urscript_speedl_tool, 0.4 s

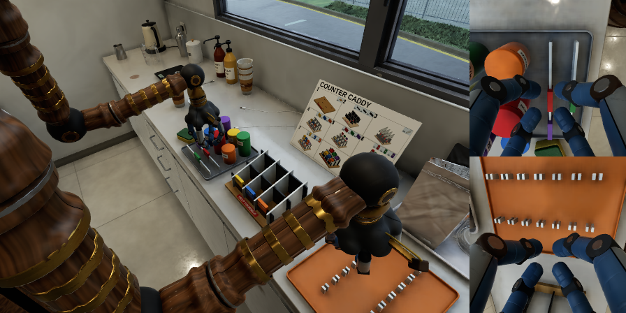R 232 585 334, 20 97 15, -96 16 23, 25, tips 0 -23 179, 22 0 178, 0 22 178, -23 0 178. L -165 657 869, 4 100 2, -22 3 -98, 31, tips 0 25 179, 25 0 179, 0 -26 179, -25 0 179. Base. Camera 1641, -6 65 76, 100 9 0

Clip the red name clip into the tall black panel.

speedl(in_tool([-0.001, 0.001, 0.000, 0.00, 0.00, 0.00]), a=5) # right
rq_move(223) # right
set_thumb([0.000, 0.000, 0.000]) # right
set_index([0.000, 0.000, 0.000]) # right
set_middle([0.000, 0.000, 0.000]) # right
set_ring([0.000, 0.000, 0.000]) # right
speedl(in_tool([-0.088, -0.078, 0.112, 0.00, 0.00, 0.00]), a=5) # left
rq_move(214) # left
set_thumb([0.000, 0.000, 0.000]) # left
set_index([0.000, 0.000, 0.000]) # left
set_middle([0.000, 0.000, 0.000]) # left
set_ring([0.000, 0.000, 0.000]) # left
set_base([0.000, 0.000, 0.000])
